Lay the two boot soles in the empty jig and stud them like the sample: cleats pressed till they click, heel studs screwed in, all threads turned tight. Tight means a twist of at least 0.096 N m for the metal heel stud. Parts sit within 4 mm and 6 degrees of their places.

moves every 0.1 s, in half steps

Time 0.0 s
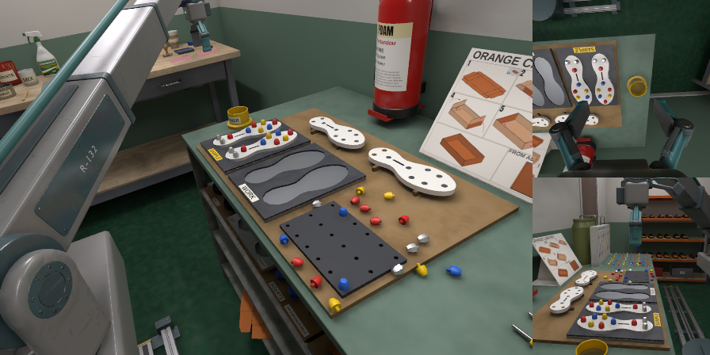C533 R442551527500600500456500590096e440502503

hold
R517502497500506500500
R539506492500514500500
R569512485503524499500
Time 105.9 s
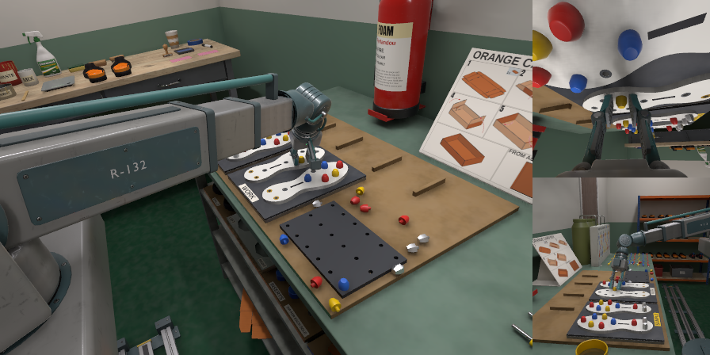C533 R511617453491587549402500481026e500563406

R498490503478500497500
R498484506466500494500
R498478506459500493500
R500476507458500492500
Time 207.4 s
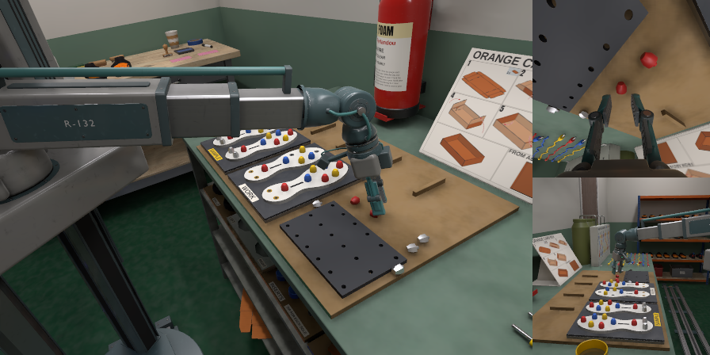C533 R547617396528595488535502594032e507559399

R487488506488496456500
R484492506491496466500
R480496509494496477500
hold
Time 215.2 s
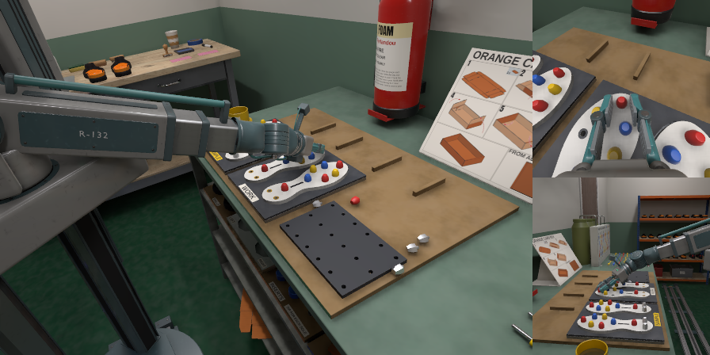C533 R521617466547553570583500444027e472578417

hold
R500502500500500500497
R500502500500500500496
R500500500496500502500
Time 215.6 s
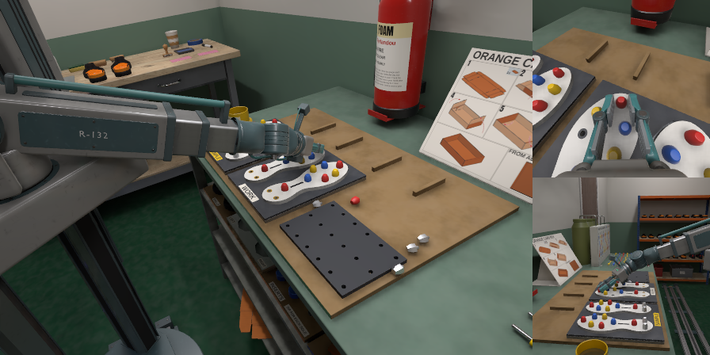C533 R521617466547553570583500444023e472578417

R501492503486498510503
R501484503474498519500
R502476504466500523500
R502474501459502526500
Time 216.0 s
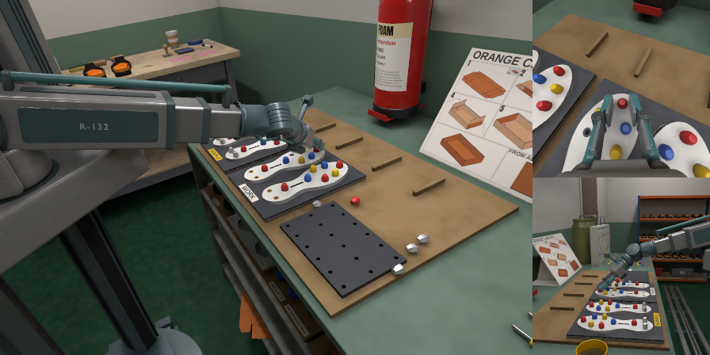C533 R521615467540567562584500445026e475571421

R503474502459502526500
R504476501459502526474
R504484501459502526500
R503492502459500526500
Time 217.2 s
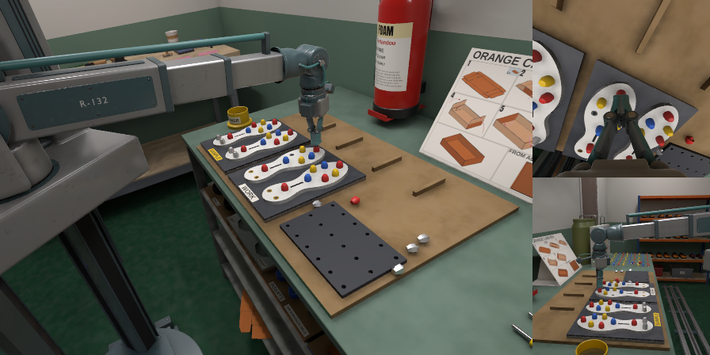C533 R522612468501600501583500444000e500553454

R500516500
R500518500
R500520500
R500522500
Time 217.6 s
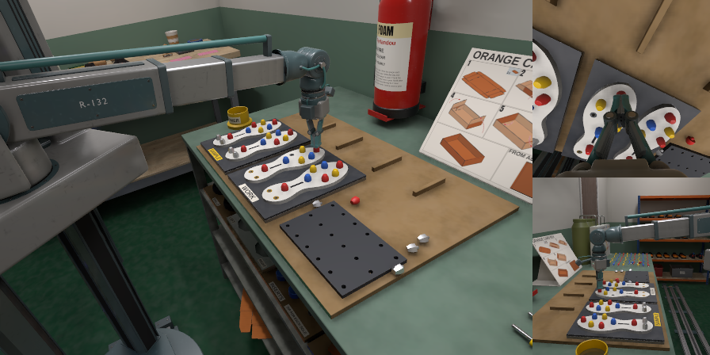C533 R522614468501600500583499444000e501554455

R500528500
R500532500
hold
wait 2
R500514500
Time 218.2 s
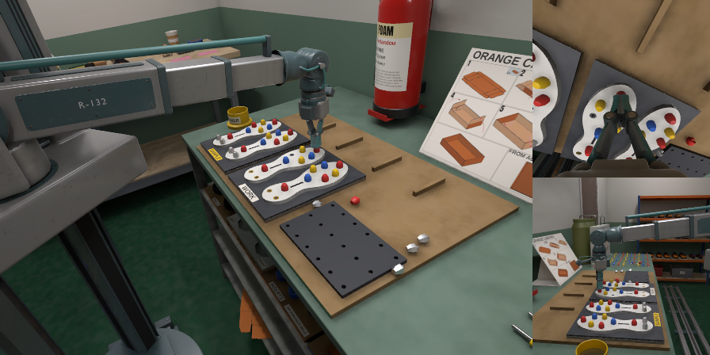C533 R522614468501600500583499444000e501555455

R501496498501500503526
R502482489507500500500
R504472476517498497500
R507468459529498493500
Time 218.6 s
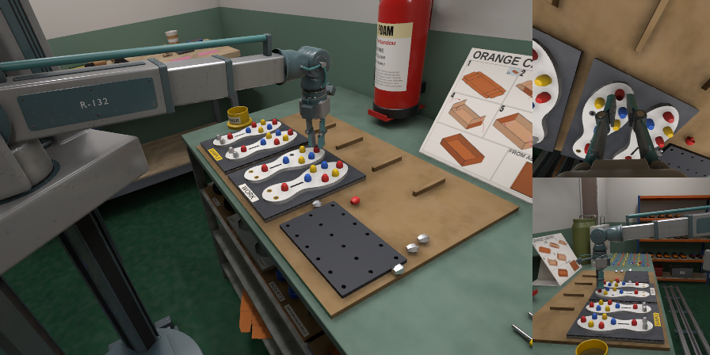C533 R523613467501600502583501444017e501553452

R511474450536498488500
R514482442540498486500
R513486439541500484500
R514488438543502482500
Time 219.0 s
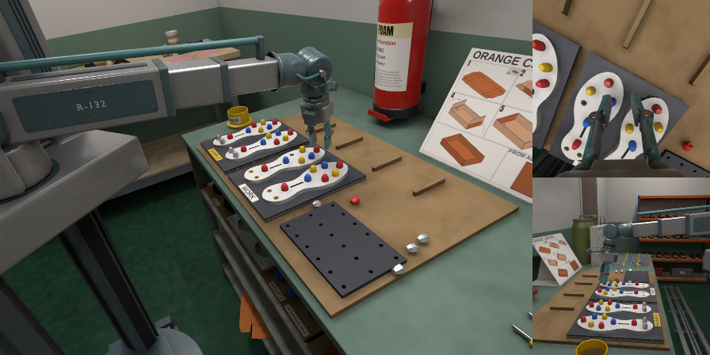C533 R525608458508596526584507447032e497551432

R517490434541504481500
R516492432539506477500
R515494429535510475500
R517498427534514474500
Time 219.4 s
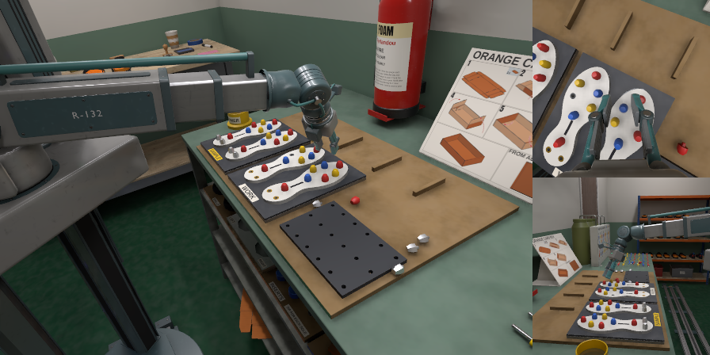C533 R527607446521586547584510446032e492555412

R518498425532516473500
R519502424529518474500
R519502424526522471500
R518506421523524472500
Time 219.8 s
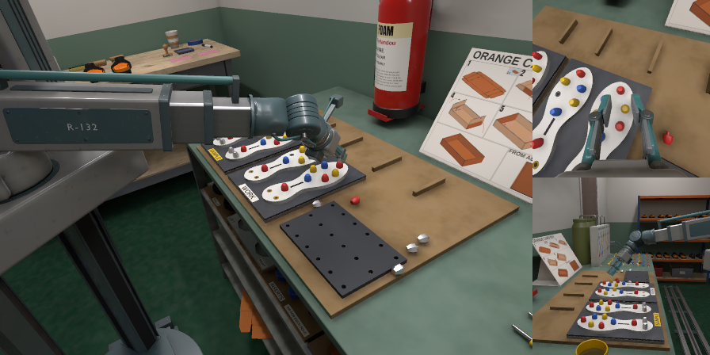C533 R530607433539571559579507439032e484561396

R518508418521528471500
R520514415517530473500
R519520417515532474500
R518528421508534477500
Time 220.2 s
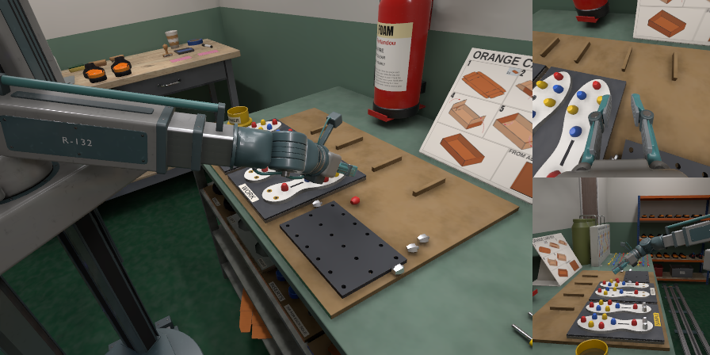C533 R534609419559556558568503427032e476569384

R515534429505532482500
R511536447502524489500
R506532468501512498500
R503522488
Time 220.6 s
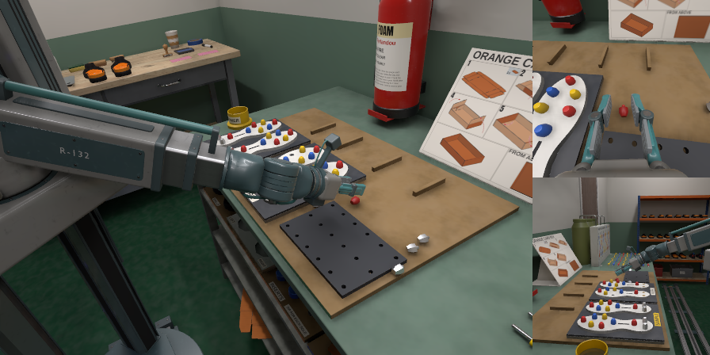C533 R536615409572549549557500418032e472577380

hold
hold
hold
hold
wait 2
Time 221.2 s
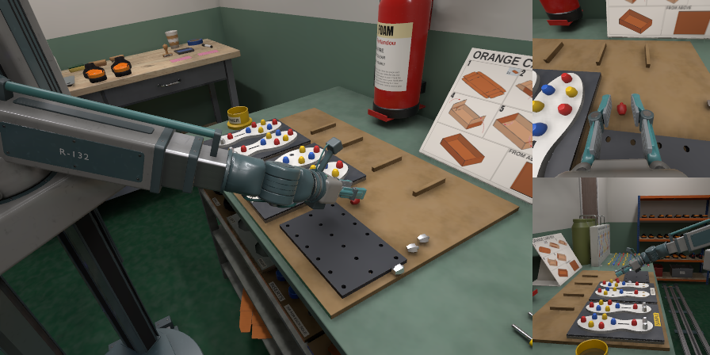C533 R536616409571550549557500418032e472578380

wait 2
R500518500
R500534500500498500500
R500542500
R500536500500498500500
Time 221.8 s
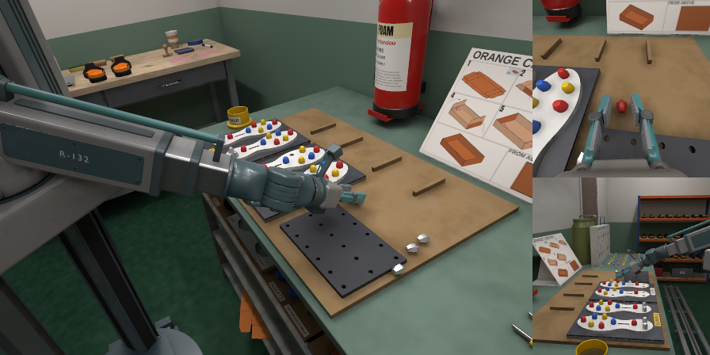C533 R536620409571550550557500418032e473581380

R500524500
R500516500
hold
hold
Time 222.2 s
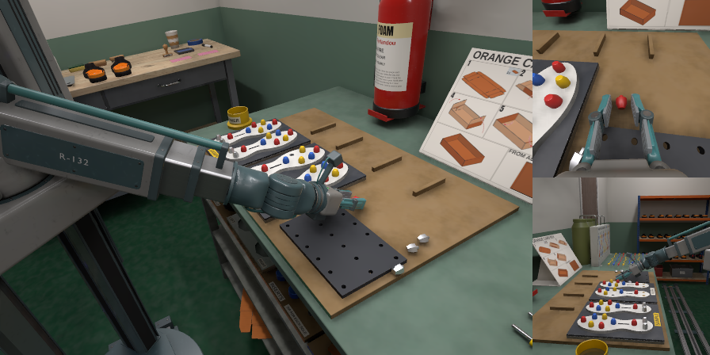C533 R536623409571550550558500418032e473584380

hold
R500502500500500500490
R500502500500500500490
R500502500500500500490
R500502500500500500490
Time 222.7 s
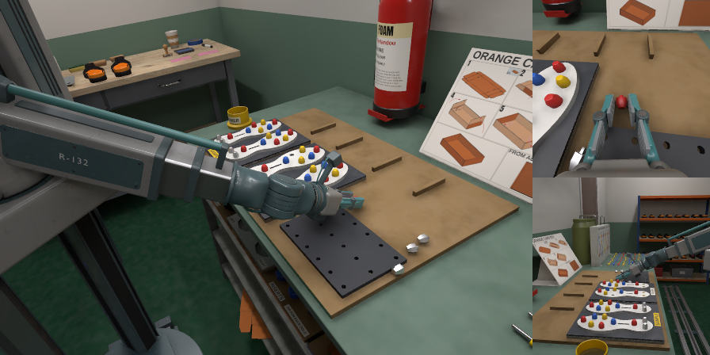C533 R536623409571550550558500418022e473584380

R500502500500500500490
R500502500499500502479
hold
hold
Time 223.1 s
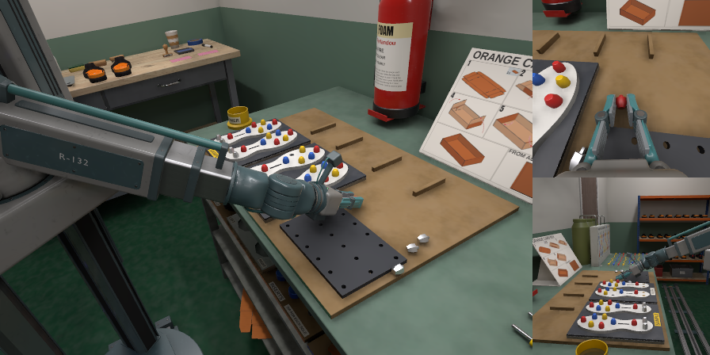C533 R536623409571550550558500418017e473584380

hold
hold
R500498500
R499488502498498499500
R497466508491488496500
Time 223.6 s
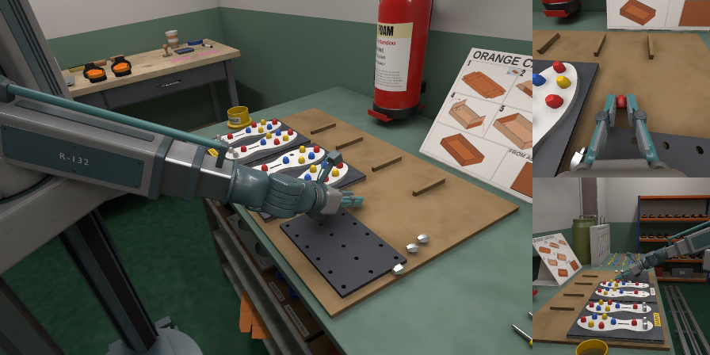C533 R536622409571550550558499419017e473584380

R491446518479476491500
R479436539463460488500
R467436557451446487500
R457446573443438489500
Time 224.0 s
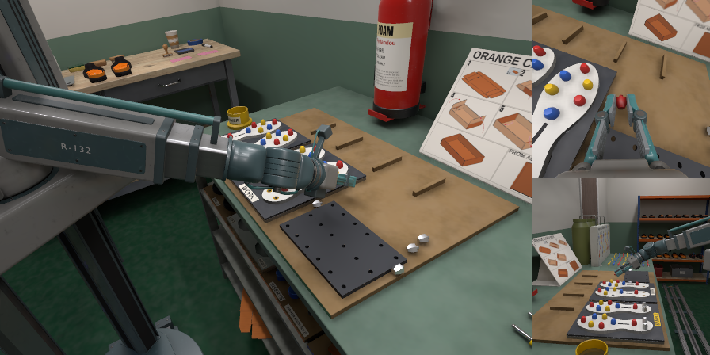C533 R532612416561558554575479438017e473573382

R454458578439436491500
R454472582439438491500
R454480582439440494500
R455486580438442496500
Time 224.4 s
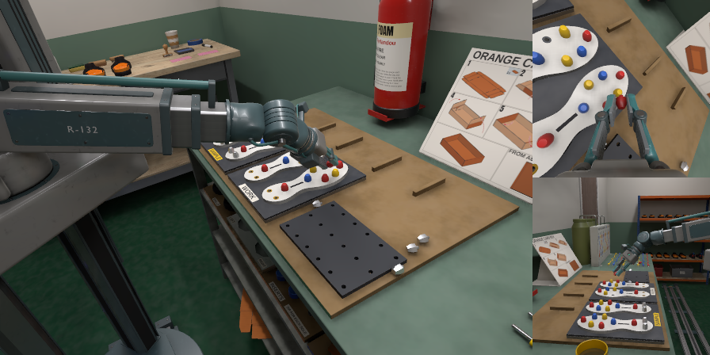C533 R524607430545575549589459481017e474560395

R456488579438444496500
R456492579437446495500
R457496577437448495500
R457500577435450493500
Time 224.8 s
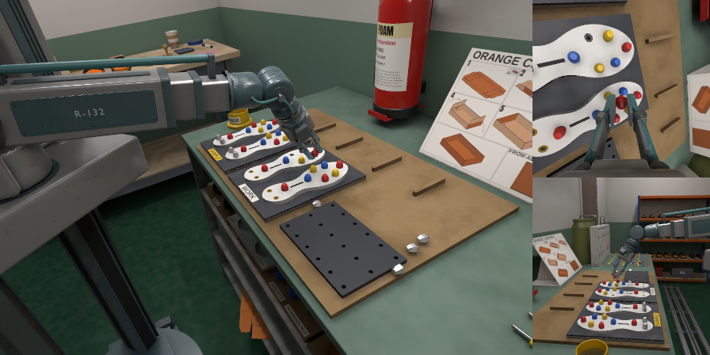C533 R516606443534589530587458526017e474552414

R459504574435452493500
R460506572435456493500
R461510570435458493500
R462514569436460492500
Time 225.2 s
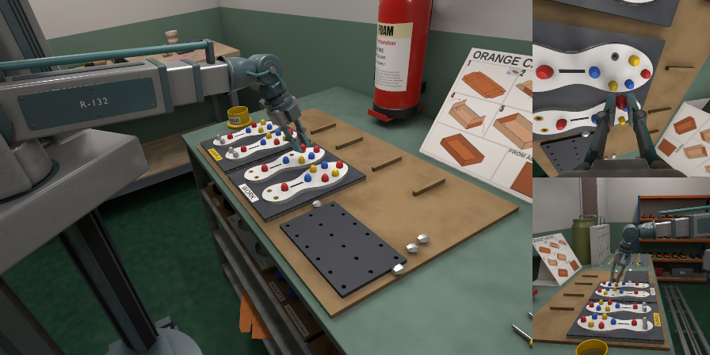C533 R509607456533594503574472562017e470550438

R463518567437464490500
R467524562437468490500
R469528554442472491500
R478532541458480494500
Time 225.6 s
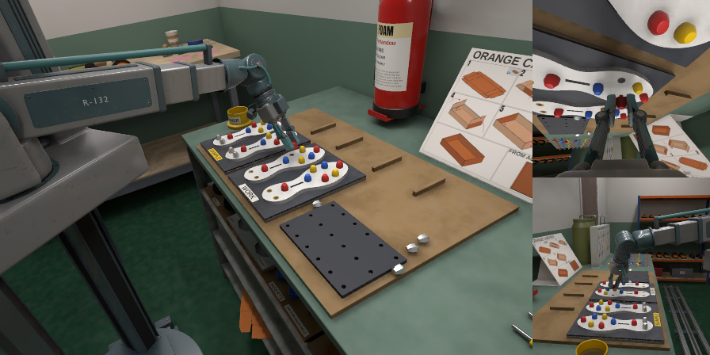C533 R504611466541588476559494581017e464556460

R485530526477488499500
R492522512
hold
hold
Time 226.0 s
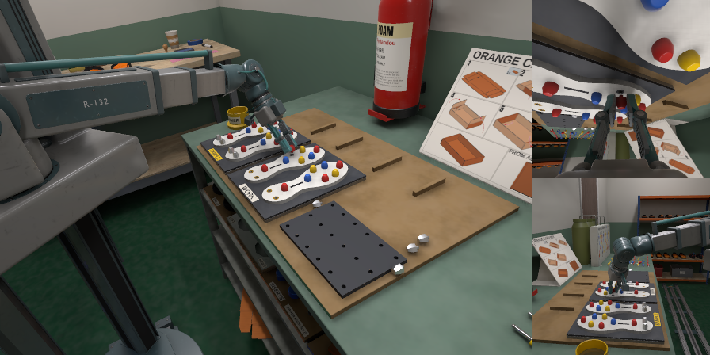C533 R502614469541587472556500583017e462561467

R500502500
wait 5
R498502499
R498504496
R498506496
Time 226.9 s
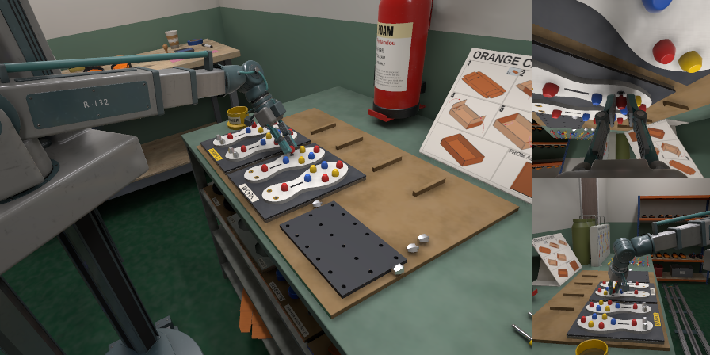C533 R502615468541587472556500583017e461561467

R498506499
R500508500
R500508500
R500510500
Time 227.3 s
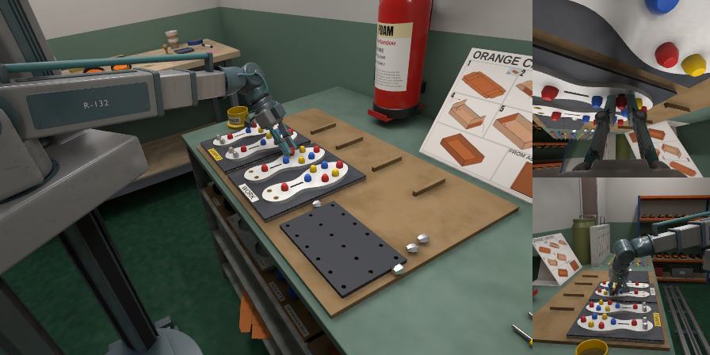C533 R502616468541587472556500583017e461562467

R500508500
hold
hold
R500502500
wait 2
R500502500500500500510
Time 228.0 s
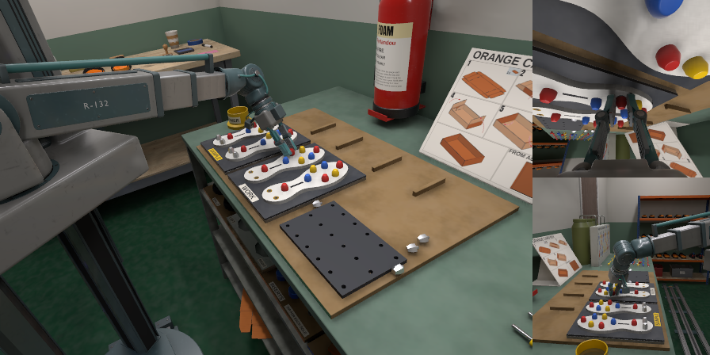C533 R502617468541587472556500583017e461563467

R500502500500500500509
hold
hold
hold
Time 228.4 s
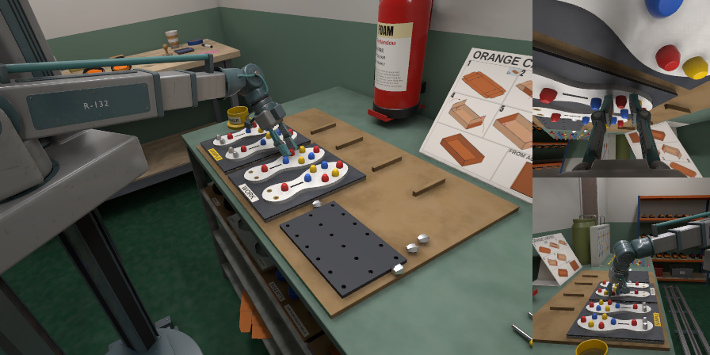C533 R502617468541587472556500583026e461563467

hold
R501498498503500507500
R504490498512500518500
R505482496519500529500
R507478497523500534500
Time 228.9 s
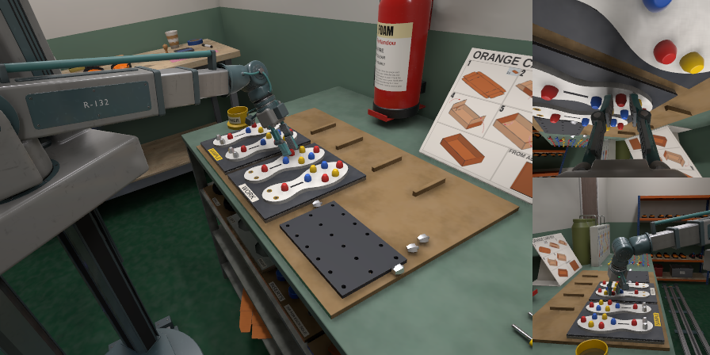C533 R502616468534591477556500583026e465560464

R507478497525500535500
R506478499525500535500
R506482499525500535474
R505490496524500537500
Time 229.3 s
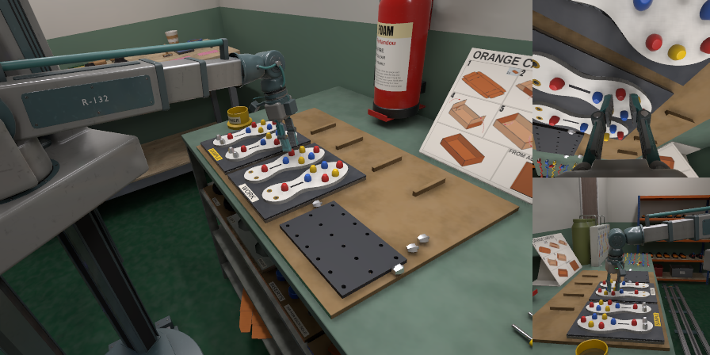C533 R503612468514599491556500583026e476553458

R505498496521500530500
hold
R502504501
R500510500
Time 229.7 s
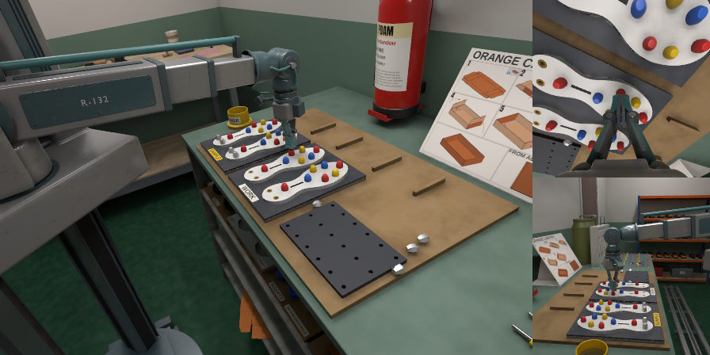C533 R504612467500600500556500583000e483552453

R500516500
R500518500
R500518500
R500520500
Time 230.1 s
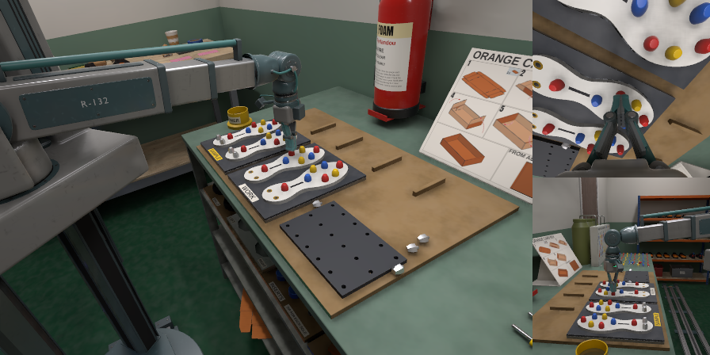C533 R504614467501600500556500583000e483554453

R500526500
R502532501
R500532500
hold
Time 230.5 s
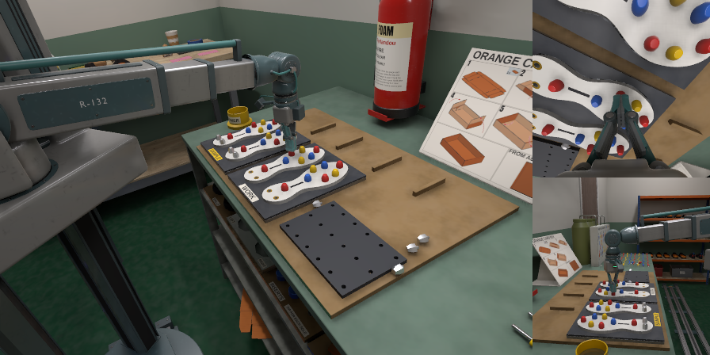C533 R504614467501600500556499583000e483555453

hold
R503504502
hold
hold
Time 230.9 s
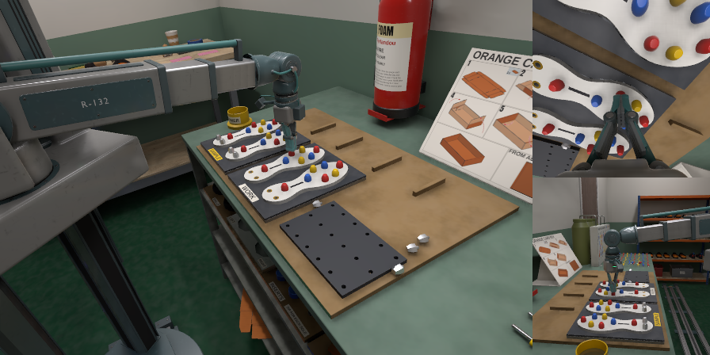C533 R504614467500600500556500583000e484554453

hold
hold
R502502501
R503498499501500498531
R509486482502502497500
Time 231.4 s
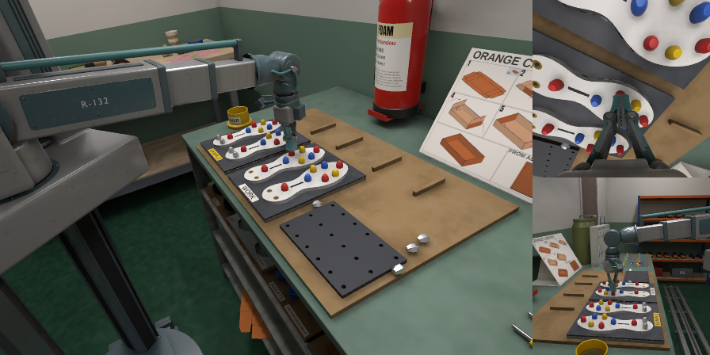C533 R504614467501600500556500583002e484554453

R517474459503506495500
R529468423503510495500
R538470398503514495500
R544478381502516497500
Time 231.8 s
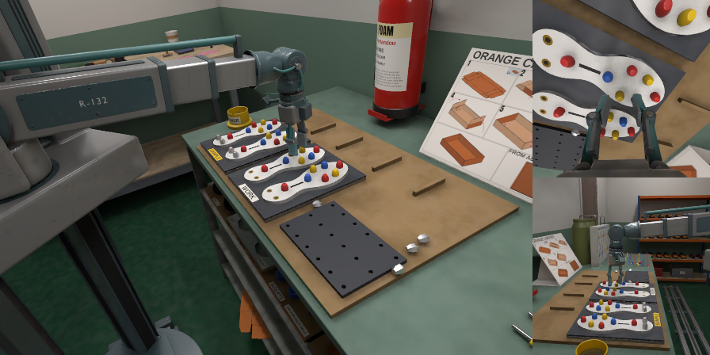C533 R509609454503600502561496579037e485550443

R548484376501518498500
R549488374501518498500
R549492374499518497500
R548494371498516499500
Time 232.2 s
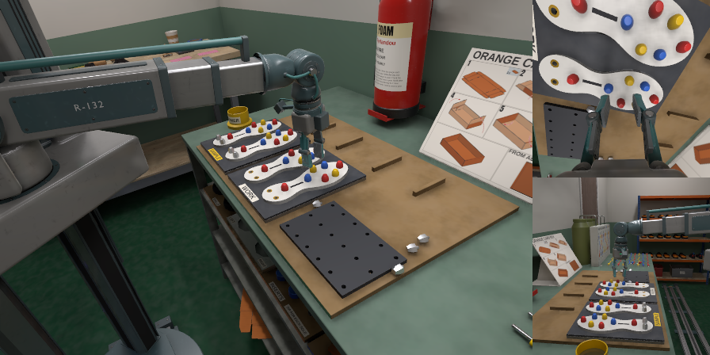C533 R518607432505600503569495572037e491548424

R548496371498516499500
R550498372498518499500
R549500374498518499500
R549502374498518499500
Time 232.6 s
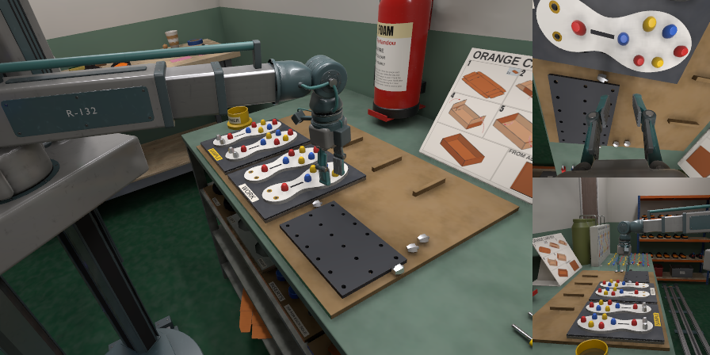C533 R526607410505600502576495565037e498548406

R547504373498516499500
R548506371498516499500
R547508373499516502500
R549510374499516502500
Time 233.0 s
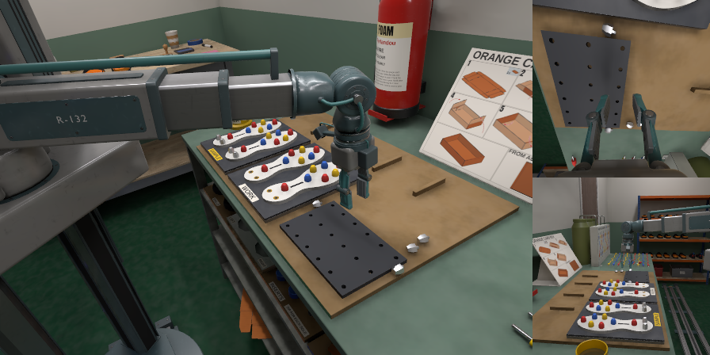C533 R534608388505600501582495557037e506548388

R549514374499516502500
R549518374499514502500
R547522378499514502500
R543528387498512503500
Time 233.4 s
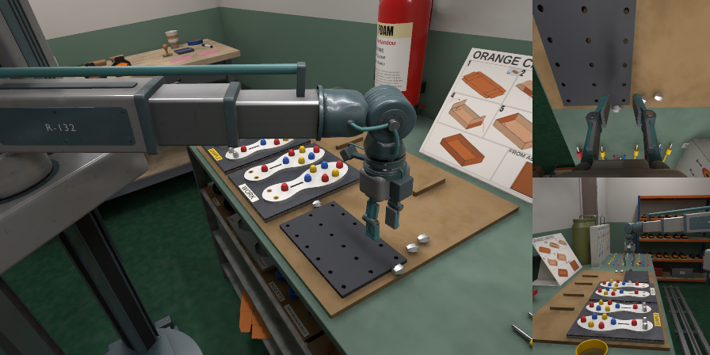C533 R542610369504600501586496551037e515551370

R536534404498510503500
R525534433499506504500
R515530459499504504500
R506520483
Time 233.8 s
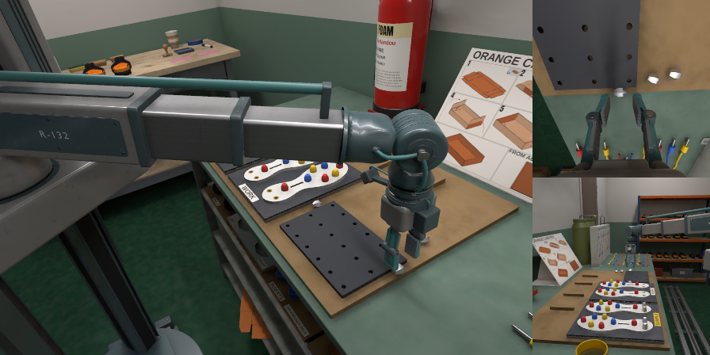C533 R547616355501600501589499546037e521556359

R502510494
hold
hold
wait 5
R501514498499492502500
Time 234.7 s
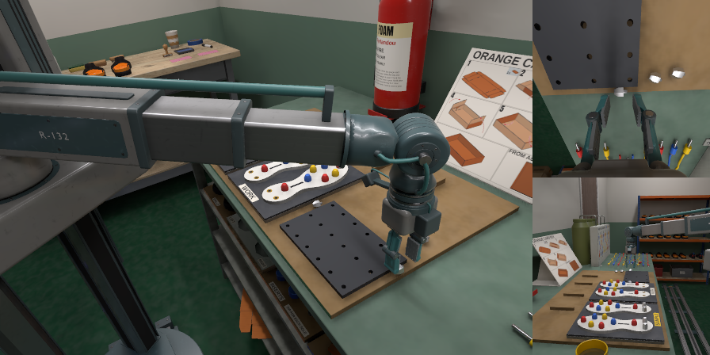C533 R547617355501600500589499546037e522557358

R502528497499486502500
R502536497501486503500
R504530498
R501522498
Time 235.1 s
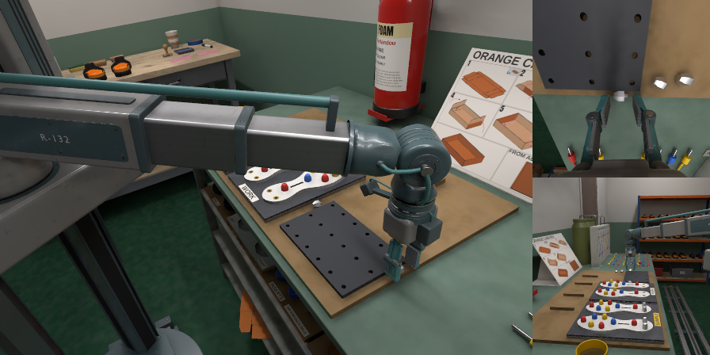C533 R547621355500600500586500552037e523561358

R500516500
hold
R500504500
hold
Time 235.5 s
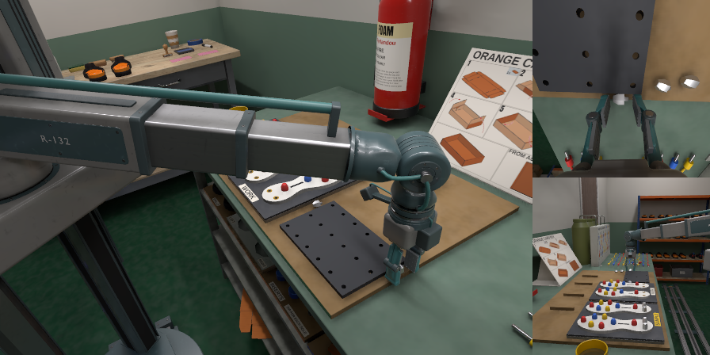C533 R547624355499600500585500552037e523563358

R500500500500500500463
hold
hold
hold
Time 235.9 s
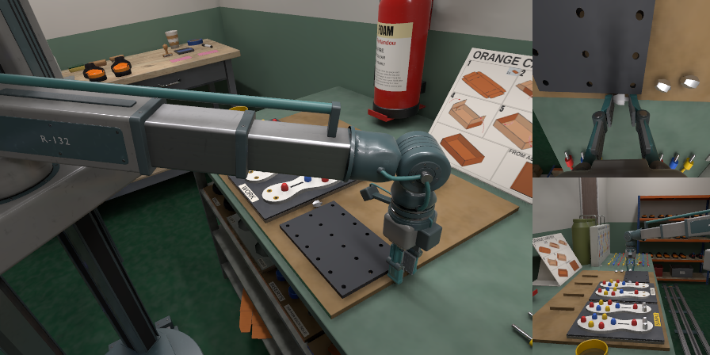C533 R547624355499600500585500552023e523563358

hold
hold
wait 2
R500494500
R501486503
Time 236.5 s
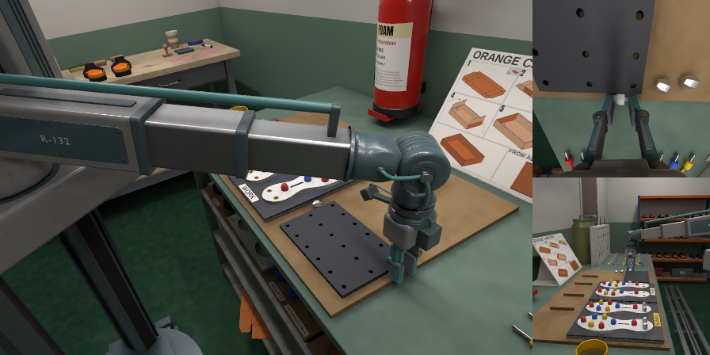C533 R547624355499600500585500552023e523563358

R503472509499502497500
R506460523499504494500
R514456552498506492500
R520460582500508493500
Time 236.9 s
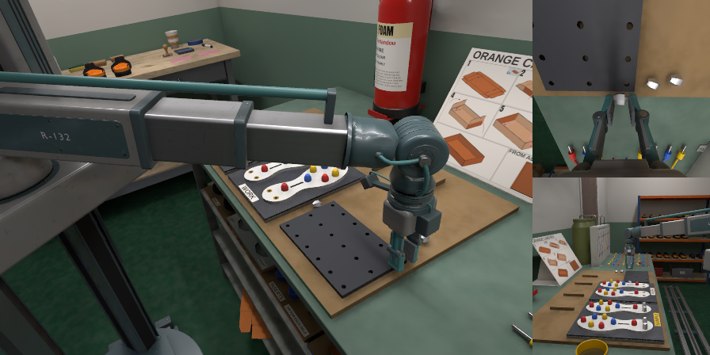C533 R548618358502600500586498551023e523558361

R526480603501508496500
R527502608502508501500
R524526595502508504500
R518538574501508506500
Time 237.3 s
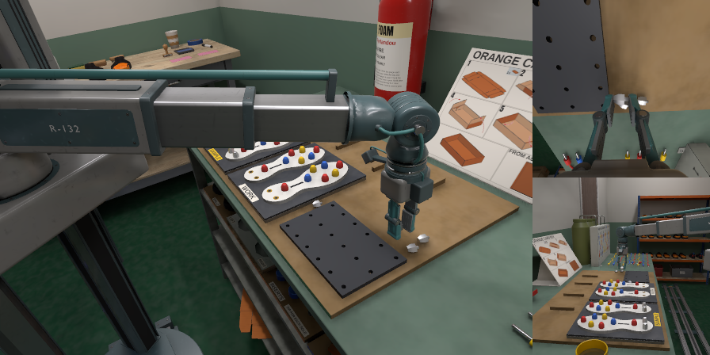C533 R553617376503600500589498546023e526557376

R511540545501506506500
R504534524
R502524508
R499518502
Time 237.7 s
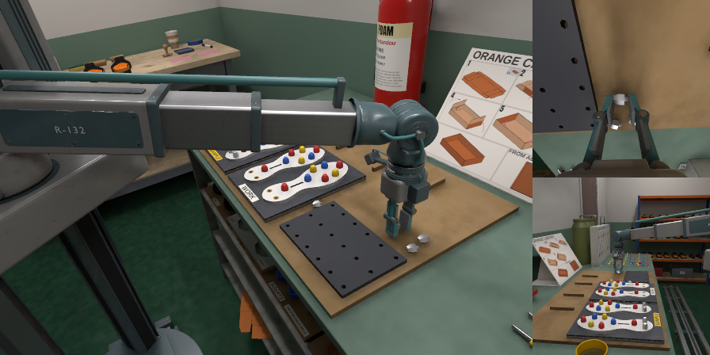C533 R554622382500600500590500544023e529562381

R500510500
R500504500499500502511
hold
hold
